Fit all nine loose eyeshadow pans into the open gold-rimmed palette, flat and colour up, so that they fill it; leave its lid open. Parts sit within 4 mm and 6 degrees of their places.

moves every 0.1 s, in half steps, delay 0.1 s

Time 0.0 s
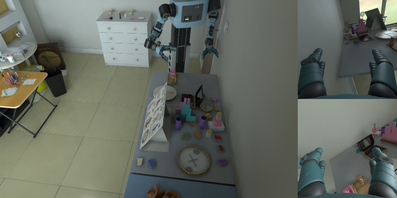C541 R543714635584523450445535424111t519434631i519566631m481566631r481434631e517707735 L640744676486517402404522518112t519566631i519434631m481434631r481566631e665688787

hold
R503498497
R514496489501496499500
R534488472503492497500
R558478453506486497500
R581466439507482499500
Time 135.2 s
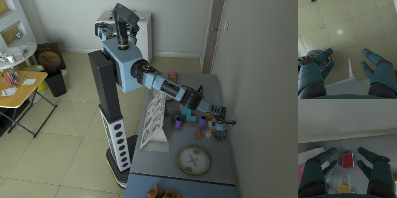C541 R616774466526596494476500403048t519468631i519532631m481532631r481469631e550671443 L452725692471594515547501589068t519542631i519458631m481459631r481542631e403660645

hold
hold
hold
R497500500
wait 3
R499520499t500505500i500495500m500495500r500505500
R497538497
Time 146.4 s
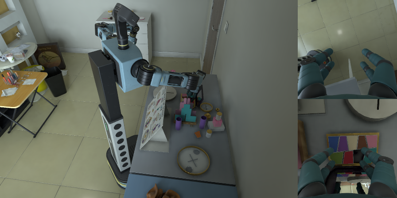C541 R577764557475597503513500599064t519460631i519540631m481539631r481460631e559678492 L452725692471594515546501589068t519542631i519458631m481459631r481542631e403660645

R531412429500462506500
R539428409500460506500
R544444397500460506500
R547456388499460507500
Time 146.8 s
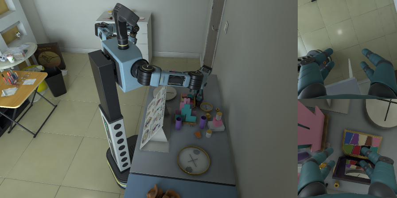C541 R583750543473596497489500599064t519460631i519540631m481540631r481460631e562671482 L452725692471594515547501589068t519542631i519458631m481459631r481542631e403660645

R544466383497462506500
R538470380499466504500
R525476376497474503500
R511478373499484501500
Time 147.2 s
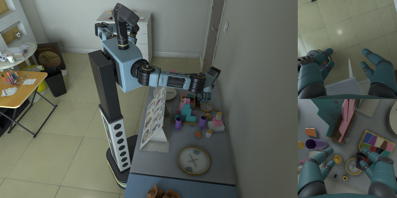C541 R591744519471595490467500594064t519460631i519540631m481540631r481460631e561668469 L452725692471595515547501589068t519542631i519458631m481459631r481542631e403660645

R497482373
R481486371
R469494376
R460504378
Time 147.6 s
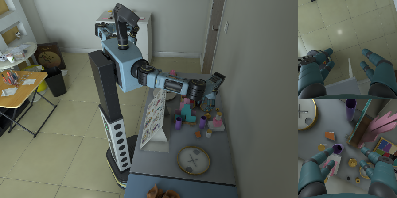C541 R587742496472595490465500594064t519460631i519540631m481540631r481460631e555665450 L452725692471594515546501589068t519542631i519458631m481459631r481542631e403660645

R456524386
R456548394
R460574415
R469596441
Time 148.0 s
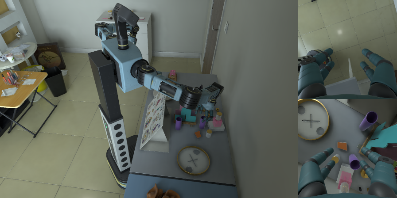C541 R581749480471595490466500594064t519460631i519540631m481540631r481460631e546665437 L452725692471594515546501589068t519542631i519458631m481459631r481542631e403660645

R476604462
R482600476
R486586483
R487568487e516518521
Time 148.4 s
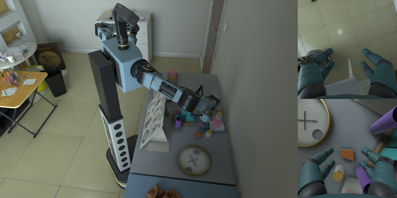C541 R577767474471595489466500594064t519460631i519540631m481540631r481460631e547670439 L452725692471594515547501589068t519542631i519458631m481459631r481542631e403660645

R492546492e511512517
R496522496
R497508497
hold
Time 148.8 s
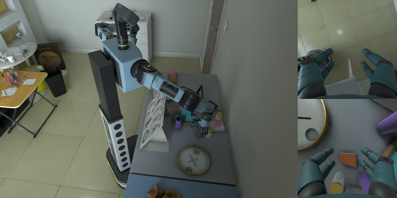C541 R576774473471595489466500594064t519460631i519540631m481540631r481460631e548671441 L452725692471594515547501589068t519542631i519458631m481459631r481542631e403660645

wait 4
R500498500
hold
hold
hold
R494520500499500501500t500505500i500495500m500494501r500505500
R492538500
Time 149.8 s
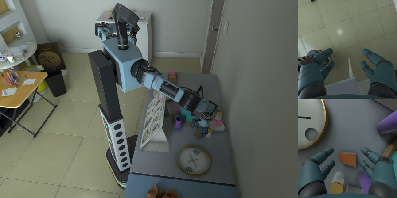C541 R576774474471595489466500594062t519461631i519540631m481539631r481461631e549672441 L452725692471594515547501589068t519542631i519458631m481459631r481542631e403660645

R492540500t500505500i500495500r500505500
R496530499t500505500i500495500m500495500r500505500
Rt500504500i500495500r500505500
Rt500508499i500487498m500487498r500513498
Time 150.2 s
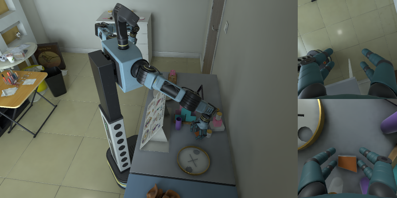C541 R575780474470595489466500594051t519467631i519534631m481533631r481466631e550675444 L452725692471594515547501589068t519542631i519458631m481459631r481542631e403660645

R497502497t500517496i500474493m500473492r500527493
Rt500520494i500469489m500466488r500533489
Rt500495501i500508502m500499500r500500501
Ri500518505r500499500
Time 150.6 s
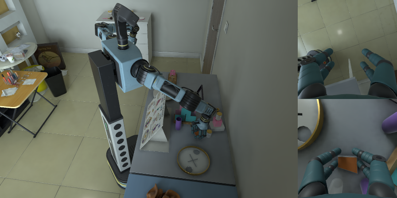C541 R575780474471595489466500594008t519484627i519509625m481531631r481469631e550675444 L452725692471594515546501589068t519542631i519458631m481459631r481542631e403660645

R499502499501500501500t500486504
Rr500501500
R499500499
R499498499r500502500
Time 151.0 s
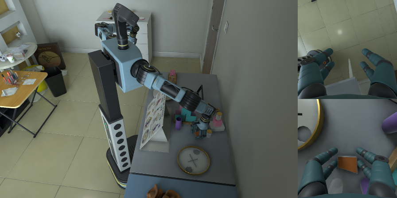C541 R575780474470595489466500594044t519470631i519530631m481532631r481467631e550675444 L452725692471594515547501589068t519542631i519458631m481459631r481542631e403660645

R500486497r500503500
R501472496m500497500
R504452490500496500500
R508442477500492500500r500503500
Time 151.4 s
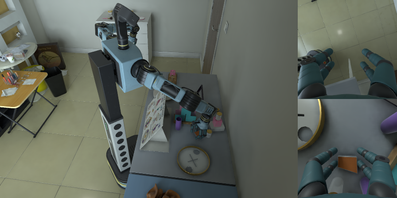C541 R576777473470595489465500594045t519469631i519530631m481532631r481468631e549673442 L452725692471594515547501589068t519542631i519458631m481459631r481542631e403660645

R520452446500482500500r500504500
R532472419500474500500m500496500
R552494405500468500500
R569506408500466500500
